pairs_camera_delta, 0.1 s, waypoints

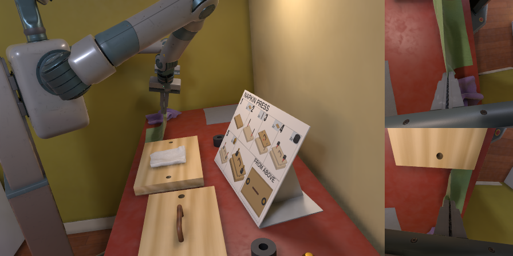R -129 -79 1350, -11 71 70, -99 -8 -7, 2. L -137 -164 1573, -6 97 22, -100 -5 -6, 2. Base. Camera 565, -14 -92 -36

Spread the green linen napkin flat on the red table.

R: position x=+47 y=+34 z=+13 rotation rx=+0.3 ry=-0.5 rz=+2.6 grip=-2 | L: position x=+46 y=+32 z=+15 rotation rx=+0.1 ry=+0.3 rz=-0.6 grip=-2 | base forward=+0 left=+0 turn_left=+0.0
